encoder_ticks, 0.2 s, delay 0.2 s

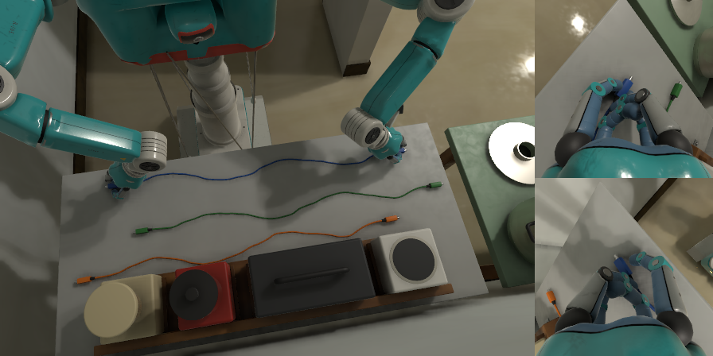R joints 99 35 -114 103 89 -91 -3, 413 -256 13, -1 -65 -76, 4 76 -65, 0, tips 0 15 99, 19 0 124, 0 -15 77, -19 0 124. L joints 75 71 -95 106 -121 93 146, 436 483 14, 3 66 -75, 1 75 66, 0, tips 0 -15 99, 12 0 124, 0 15 77, -10 0 123. Torso joints 364. Base. Camera 744 79 840, -33 6 -94, 16 99 1
3171,2450,755,3216,3060,1012,2012,0,0,15,99,19,0,124,0,-15,77,-19,0,124,2905,2861,963,3260,674,3110,3713,0,0,-15,99,12,0,124,0,15,77,-10,0,123,364,0,0,2048

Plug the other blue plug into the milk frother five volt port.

3171,2450,755,3216,3060,1012,2012,0,0,24,86,1,0,119,0,-17,79,0,0,118,2905,2861,963,3260,674,3110,3713,0,0,-24,85,-2,0,117,0,17,80,4,0,116,364,0,0,2048
